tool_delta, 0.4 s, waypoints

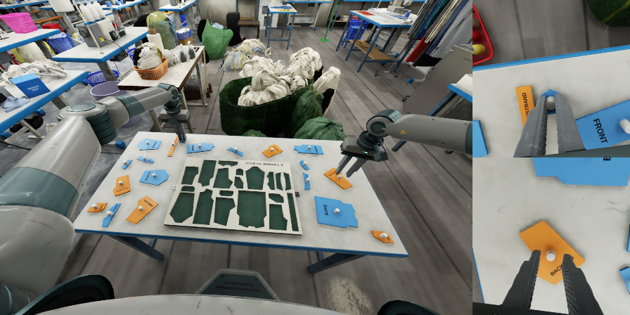R 459 574 414, 0 100 0, -95 0 31, 32. L -293 605 669, 0 100 0, 100 0 -6, 12. Base. Head 4 49. Camera 626, 0 75 66, 100 0 0

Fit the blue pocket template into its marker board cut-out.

L499502477500500500488 B500500500 E500500
